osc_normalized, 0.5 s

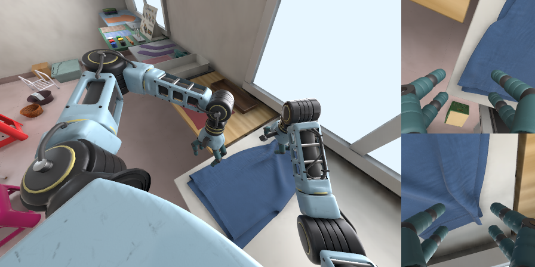R 550 -31 100, 29 -4 -96, 58 80 14, 60, tips 18 -38 131, 19 38 131, -19 38 131, -19 -38 131. L 334 167 107, -17 4 -98, -2 -100 -3, 60, tips 18 38 131, 19 -38 131, -19 -37 131, -19 38 131. Base. Head 35 52. Camera 115 44 559, 50 35 -79, 57 -82 0

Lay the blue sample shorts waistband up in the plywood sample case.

[-0.236, -0.139, 0.003, 0.079, 0.076, -0.462, -0.07, 0.000, 0.000, 0.000, 0.000, 0.000, 0.000, 0.000, 0.000, 0.000, 0.000, 0.000, 0.000, 0.180, -0.171, -0.011, 0.021, -0.052, 0.439, -0.09, 0.000, 0.000, 0.000, 0.000, 0.000, 0.000, 0.000, 0.000, 0.000, 0.000, 0.000, 0.000, 0.000, 0.000, 0.000, 0.000, 0.000]
